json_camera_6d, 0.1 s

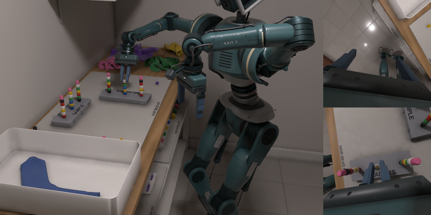R -183 -141 1767, -11 99 -5, -98 -10 17, 17. L 91 -2 1161, -1 89 46, -41 -42 81, 110. Base. Camera 805, 1 -89 -46
{"right": {"position": [-0.183, -0.141, 1.767], "rotation": [-0.166, -0.063, -0.984, -0.980, -0.099, 0.172], "gripper": 0.017}, "left": {"position": [0.091, -0.002, 1.161], "rotation": [-0.911, 0.182, -0.371, -0.413, -0.418, 0.809], "gripper": 0.110}, "base": [0.000, 0.000, 0.000]}

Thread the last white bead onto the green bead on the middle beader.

{"right": {"position": [-0.183, -0.138, 1.769], "rotation": [-0.166, -0.062, -0.984, -0.980, -0.100, 0.172], "gripper": 0.033}, "left": {"position": [0.091, -0.002, 1.161], "rotation": [-0.911, 0.182, -0.371, -0.413, -0.418, 0.809], "gripper": 0.110}, "base": [0.000, 0.000, 0.000]}
